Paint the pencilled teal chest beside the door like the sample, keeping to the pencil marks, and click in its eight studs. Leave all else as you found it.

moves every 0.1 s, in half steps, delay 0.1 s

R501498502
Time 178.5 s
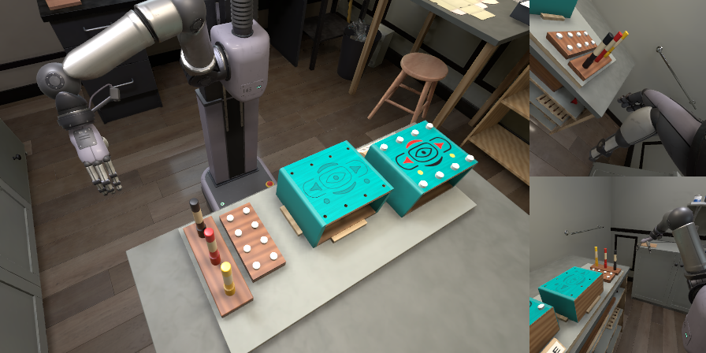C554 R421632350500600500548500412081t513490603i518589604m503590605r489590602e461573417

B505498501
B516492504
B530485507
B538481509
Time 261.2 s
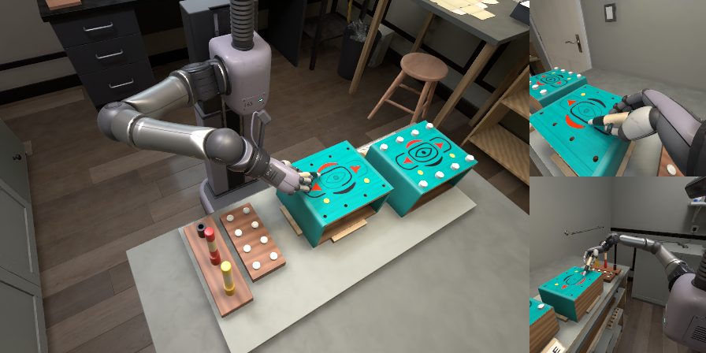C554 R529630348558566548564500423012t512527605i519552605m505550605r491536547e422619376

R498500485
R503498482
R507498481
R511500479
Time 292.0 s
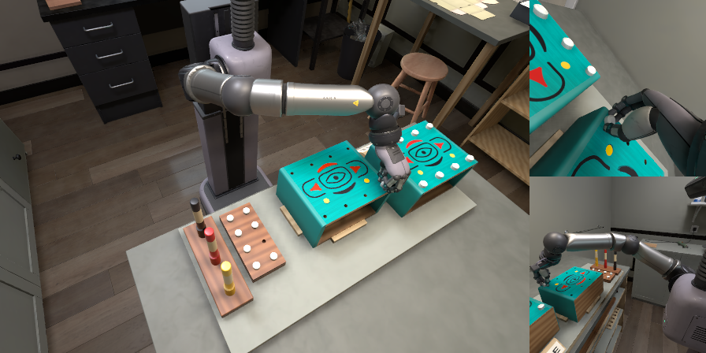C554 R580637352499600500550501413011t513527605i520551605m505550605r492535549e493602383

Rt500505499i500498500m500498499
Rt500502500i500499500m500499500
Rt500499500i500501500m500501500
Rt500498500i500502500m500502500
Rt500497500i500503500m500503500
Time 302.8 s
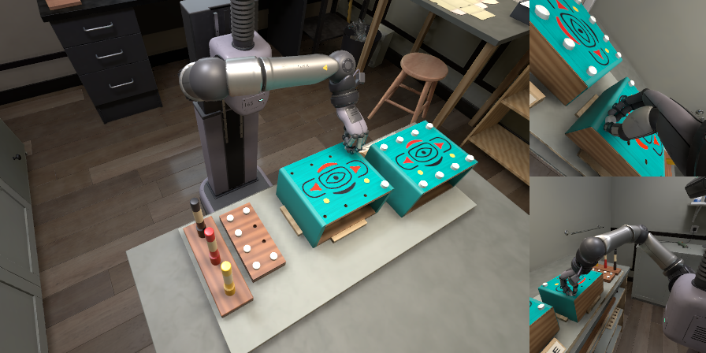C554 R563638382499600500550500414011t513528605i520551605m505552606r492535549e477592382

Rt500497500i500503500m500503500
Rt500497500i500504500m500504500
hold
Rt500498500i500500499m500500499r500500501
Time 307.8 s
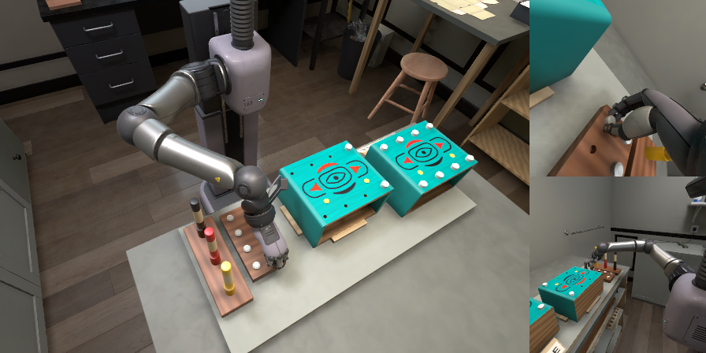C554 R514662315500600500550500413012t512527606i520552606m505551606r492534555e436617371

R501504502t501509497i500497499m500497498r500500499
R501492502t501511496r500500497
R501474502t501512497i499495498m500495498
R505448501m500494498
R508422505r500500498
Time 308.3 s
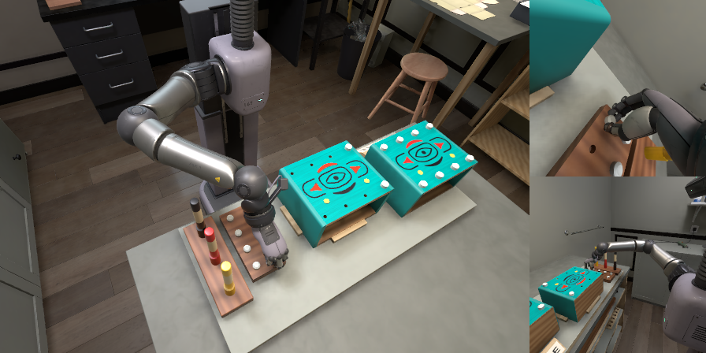C554 R514662315499600500550501413011t512528605i520551606m505551606r492534553e436616371

R512394509e515468505
R517376513e525460506
R531370521r500500498e536454506
R548380529e549450507
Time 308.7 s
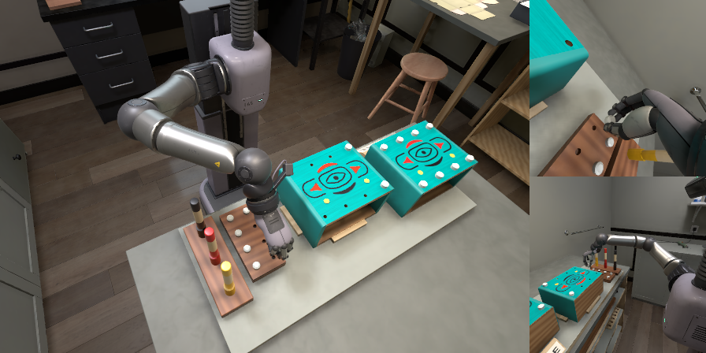C554 R516646315500600500550500413010t512528605i520551606m505551606r492534551e438611371

R575410546e564454505
R598444557e575462503
R616474567r500501499e585470504
R626490573e593476506
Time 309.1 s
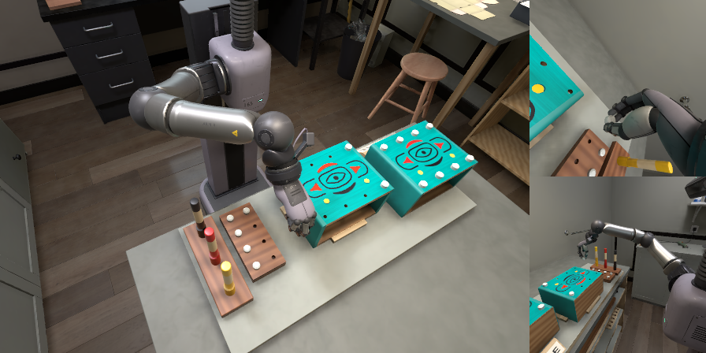C554 R526630321499600500550500413010t512528605i520551606m505551606r492534549e447604372

R630498575e600482509
R631502577
R629504576
R622504573
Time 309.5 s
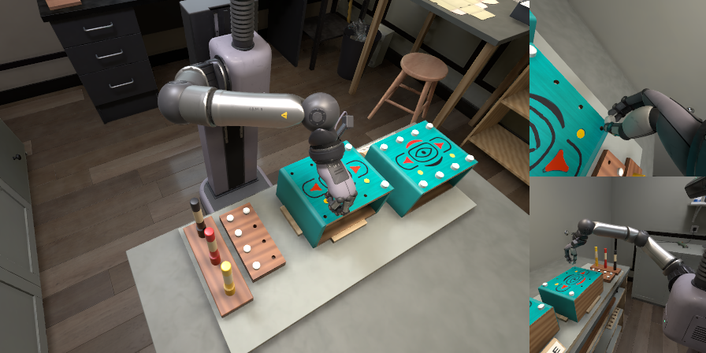C554 R547629332499600500550501413010t512528605i520551606m505551606r492535548e463600373

R603506561e591498526
R578512546e569506521
R546518528e538510509
R521522515
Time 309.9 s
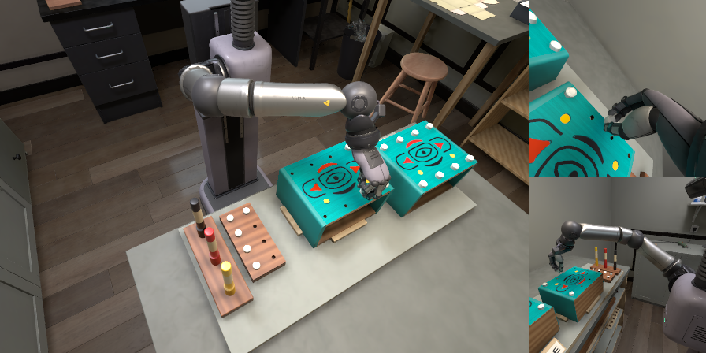C554 R563630342499600500550501413010t512528605i520551606m505551606r492535548e479599378

R507518507
hold
hold
hold
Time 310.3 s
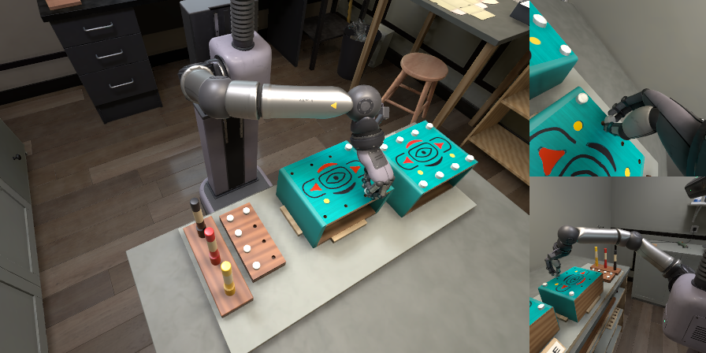C554 R567634344499600500550501413010t512528605i520551606m505551606r492535548e481600378

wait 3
R498504501
R498510501
R497514499
R498512501
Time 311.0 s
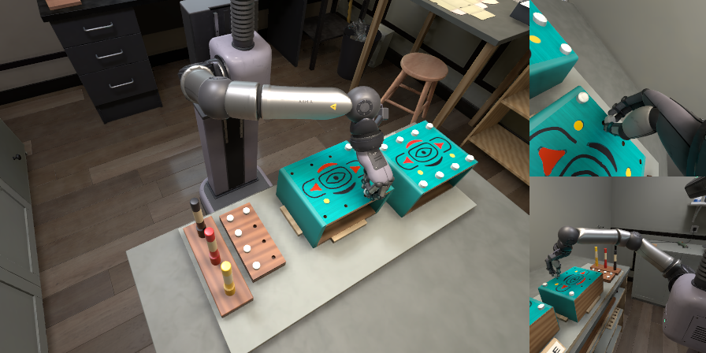C554 R567634344499600500550501413010t512528605i520551606m505551606r492535548e481600378

R499512503
R499512503
hold
hold
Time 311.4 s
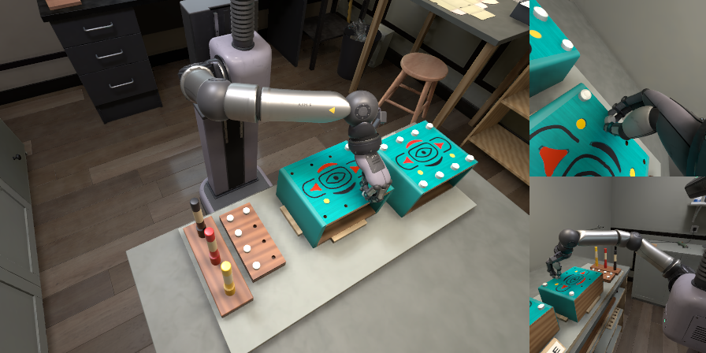C554 R567637344500600500550500414010t512528605i520551606m505550606r492535548e480601377

hold
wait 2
Rt501505499i500498500m500497499
Rt499500500i500499500m500499500
Rt500499500i500501500m500502500
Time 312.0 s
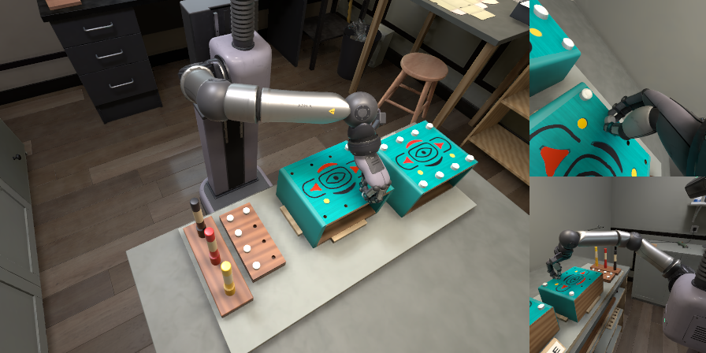C554 R567637344499600500550500413011t513528605i520551606m505550606r492535548e480601377

Rt500497500i500503500m500503500
Rt500497500i500504500m500504500
Rt500496499i500505499m500504499r500500502
Rt500498499i500501499m500502499r500499504
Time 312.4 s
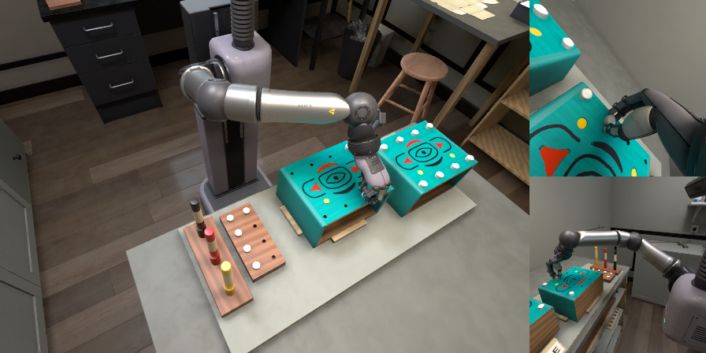C554 R567637344499600500550501413015t513525606i520553606m505553606r492535548e480601377

Rt500500499r500499505
Rr500499504
Rm500499500r500500503
R501490502
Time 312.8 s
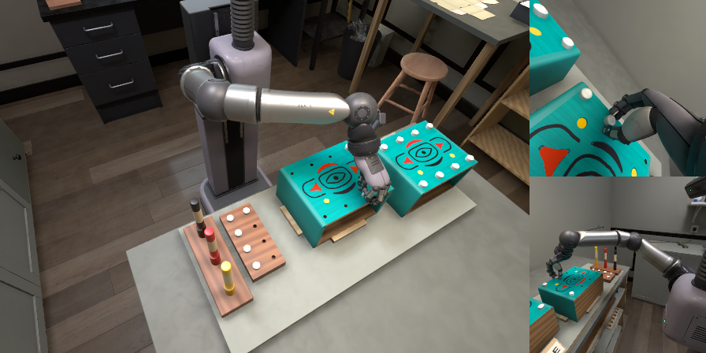C554 R567637344499600500550501413019t513523605i520555605m505555605r492534553e480601377

R501476502
R495464503t500498500i500502500m500503500
R480462503
R453470503e454488490
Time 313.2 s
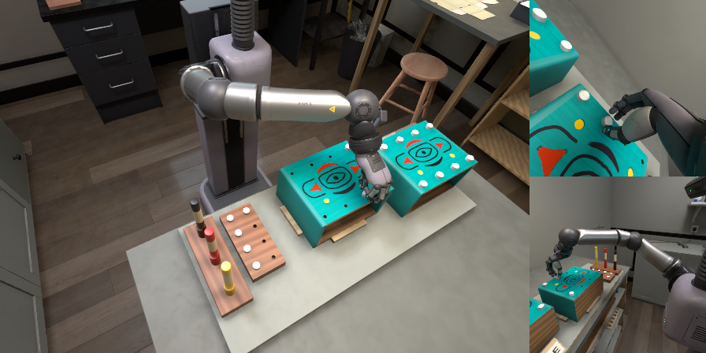C554 R567635344499600500550501413020t513523605i520555605m505555605r492534555e481600378

R419480502e419490482
R392488500e390494478
R374490502e374496481
R367492504e369502489
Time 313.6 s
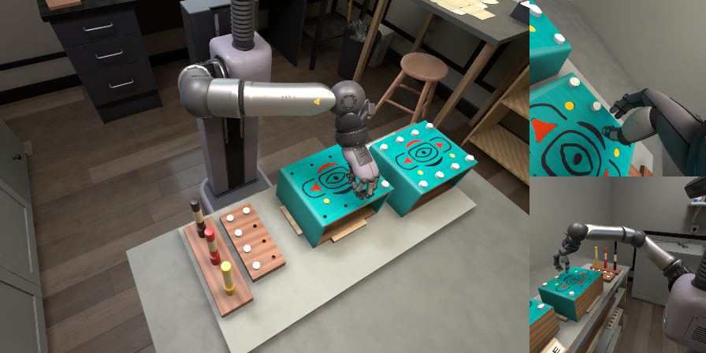C554 R556631344500600500550500413023t513521605i520557605m505558605r492534555e470598375

R364492504e367510497
R364492504e369518505
R364492504e374524512
R366492502e378530519
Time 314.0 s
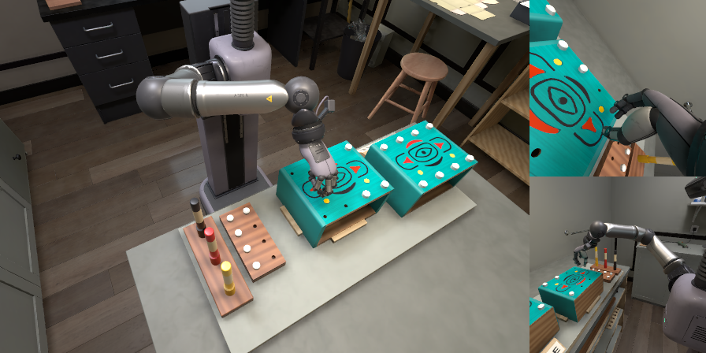C554 R534630344500600500550500413023t512521605i520557605m505558605r492534555e448599374

R366492502e380536526
R371504504e388546528
R383520504
R406550504
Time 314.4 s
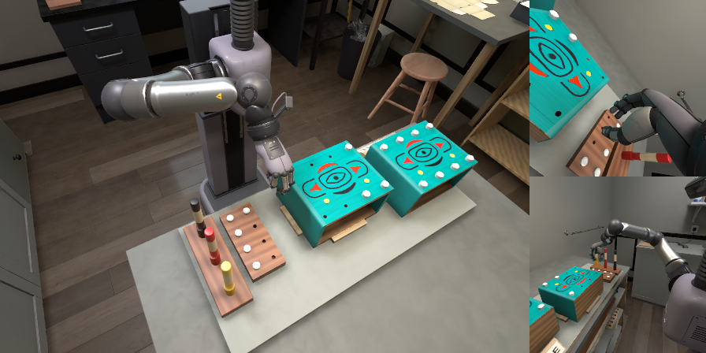C554 R512629344500600500550500413023t512521605i520557605m505558605r492534555e428605378

R433580501
R458598500
R475602501
R485588502
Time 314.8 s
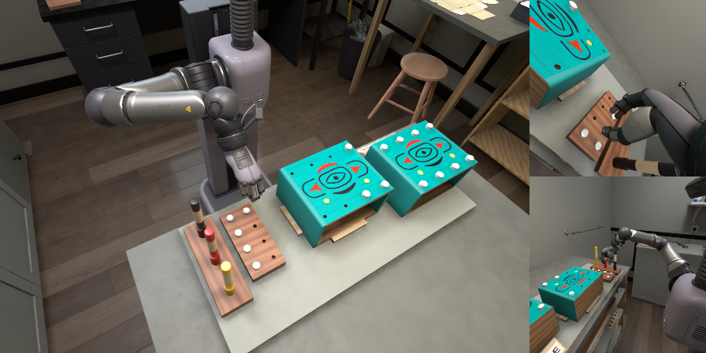C554 R498640344500600500550500413023t512521605i520557605m505558605r492534555e415614382

R493566504
R499542503
R501522502
hold
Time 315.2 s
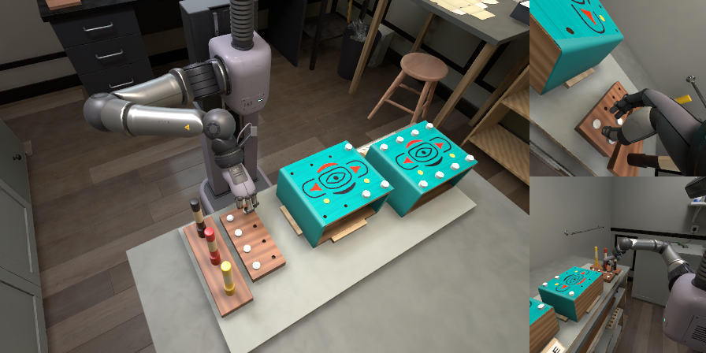C554 R496652344499600500550500413023t512521605i520557605m505558605r492534555e412619384

hold
R501500502
hold
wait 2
R501510502
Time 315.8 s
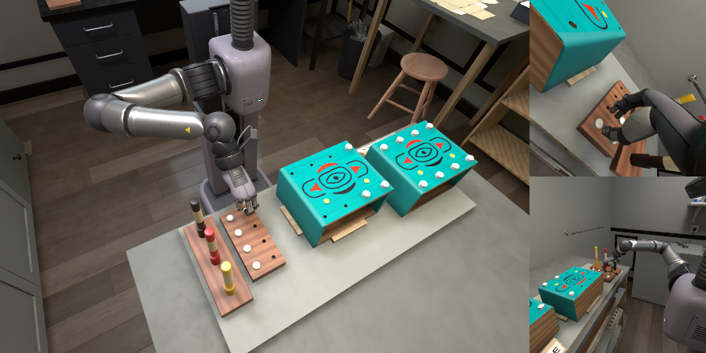C554 R496654344499600500550500413023t512521605i520557605m505558605r492534555e412620384

R504522502
R504534502
R504540502
R502536503
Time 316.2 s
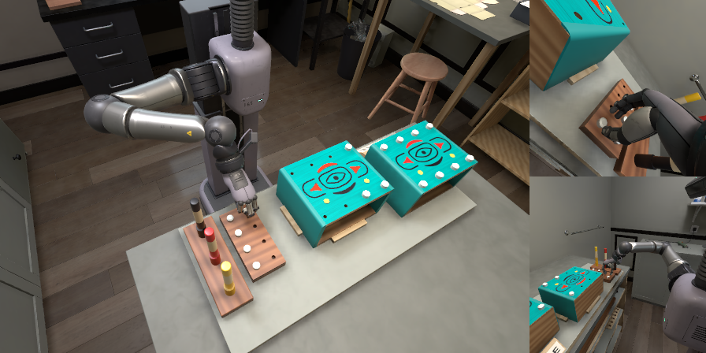C554 R497657344499600500550500414023t512521605i520557605m505558605r492534555e412620384

R501530502t500505500i500497500m500496500
R501520502t500506500i500496500m500495500
R501512502m500495500
R501506502t500505500i499496500m500495500
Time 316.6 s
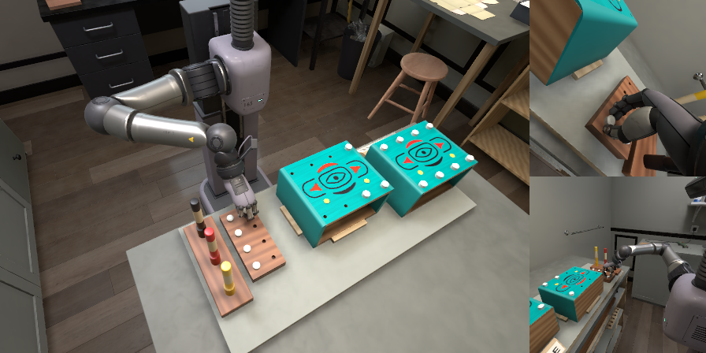C554 R497662345500600500550500413016t513525605i520554605m505554605r492534555e411622384

R503506501t500505500i500496500m500495500
Rt500501500i500496500m500495500
R502504499t501504499i499500500m500499499
R502492499t501509497i499499499m500498498r500500498
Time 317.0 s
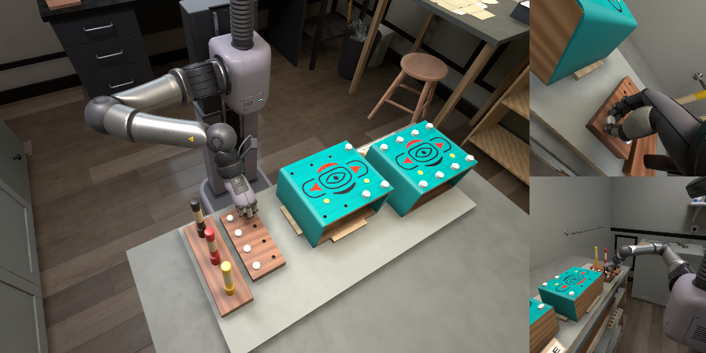C554 R497662345500600500550500413012t512526605i520551605m505550606r492534555e412622383

R501476502
R505450501t501509498i500496499m500496499r500500498
R508424505r500500498
R512396509m500495498r500500498e517468494
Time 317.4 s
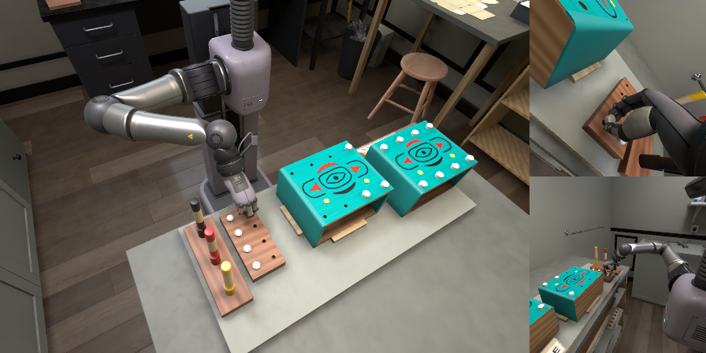C554 R497658345500600500550500413011t513528605i520552605m505551606r492534553e412621383

R518376510r500500498e527458491
R532372518
R550380528r500500498
R577412545
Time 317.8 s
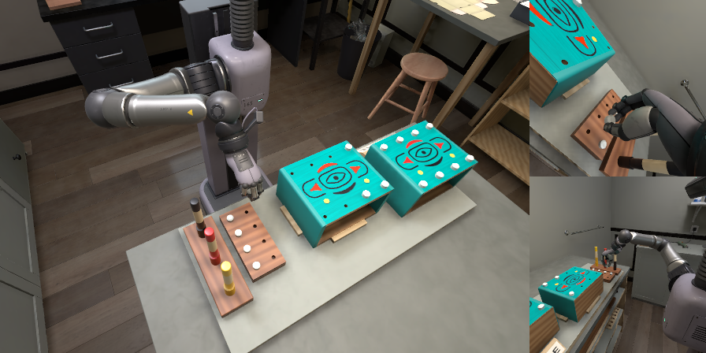C554 R500639346500600500550500413011t513528605i520552605m506551605r492534551e416614382

R601444558
R618474566r500501499e599438477
R627490570e610444480
R629500573e617450485
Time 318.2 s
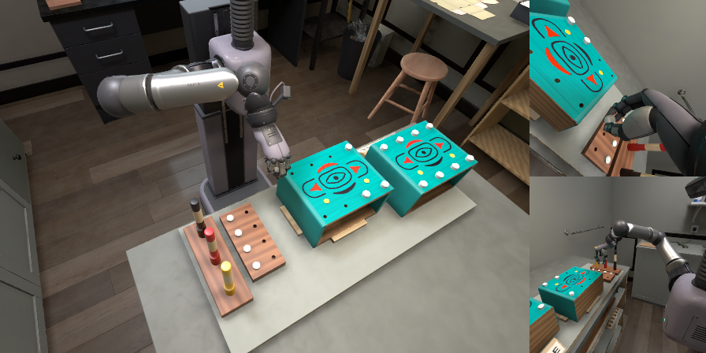C554 R516629355499600500550501413011t513528605i520551605m506551605r492535549e428603379

R632504574e622452493
R630504575e628458502
R625504571e626464510
R603506561e605476511
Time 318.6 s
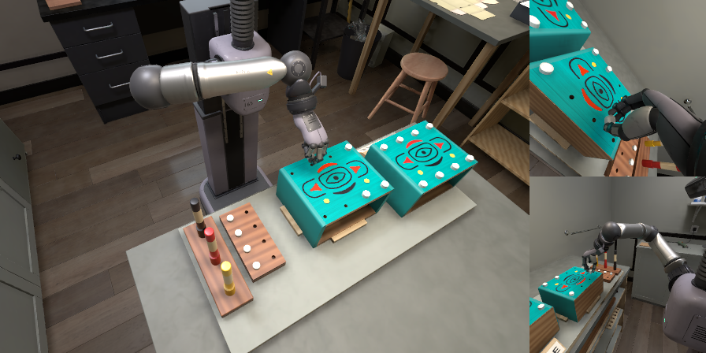C554 R535630365499600500550501413011t513528605i520551605m506551605r492535549e448595377

R578512546e579486510
R546520528e548498506
R523524514e523504500
R508518505
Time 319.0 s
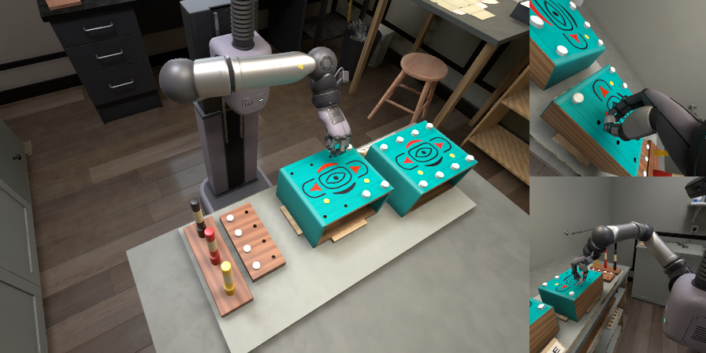C554 R549631373499600500550501413011t513528605i520551605m506551605r492535549e463592379

hold
hold
R501500502
R501500502
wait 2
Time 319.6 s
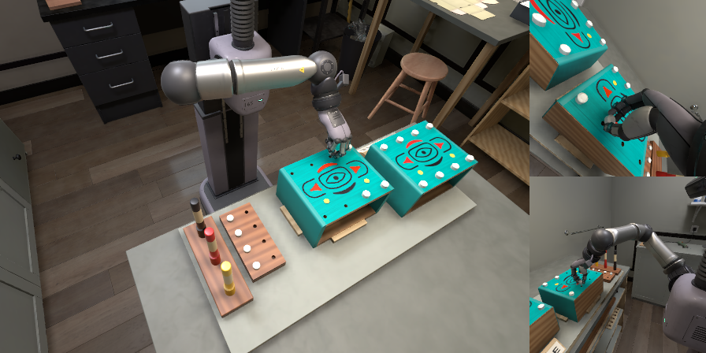C554 R550634374499600500550501413011t513528605i520551605m506551605r492535549e464592378

hold
R499504503
R498510504
R498512504
R499512503
R501512502
